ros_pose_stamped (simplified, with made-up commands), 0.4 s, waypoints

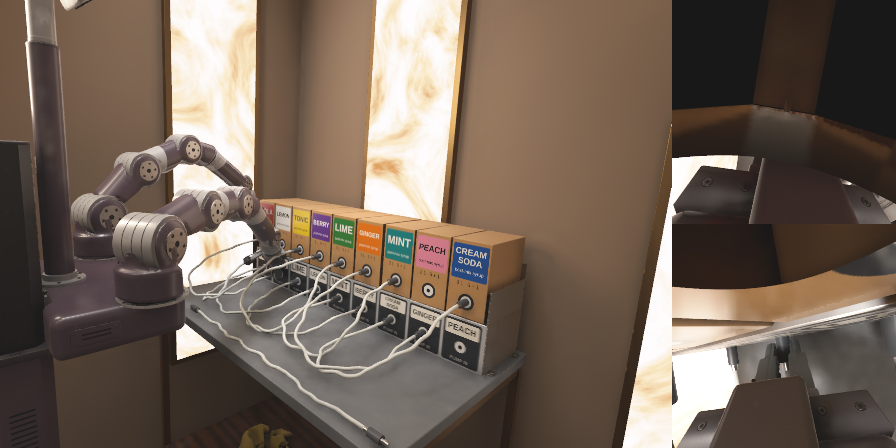R 627 210 58, 47 44 -77, 0 -87 -50, 16. L 629 321 174, 39 -1 -92, 0 -100 1, 16. Base. Camera -201 -951 488, 69 71 -16, 72 -69 5
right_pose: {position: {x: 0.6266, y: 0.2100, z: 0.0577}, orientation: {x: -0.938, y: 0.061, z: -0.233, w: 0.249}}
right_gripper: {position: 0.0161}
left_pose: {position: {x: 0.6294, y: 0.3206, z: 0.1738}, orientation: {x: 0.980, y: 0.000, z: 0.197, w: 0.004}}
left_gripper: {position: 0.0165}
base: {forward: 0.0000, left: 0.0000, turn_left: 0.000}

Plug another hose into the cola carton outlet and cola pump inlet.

right_pose: {position: {x: 0.6256, y: 0.2097, z: 0.0569}, orientation: {x: -0.935, y: 0.064, z: -0.244, w: 0.250}}
right_gripper: {position: 0.0296}
left_pose: {position: {x: 0.6302, y: 0.3198, z: 0.1720}, orientation: {x: 0.978, y: -0.001, z: 0.207, w: 0.002}}
left_gripper: {position: 0.0305}
base: {forward: 0.0012, left: 0.0000, turn_left: -0.002}
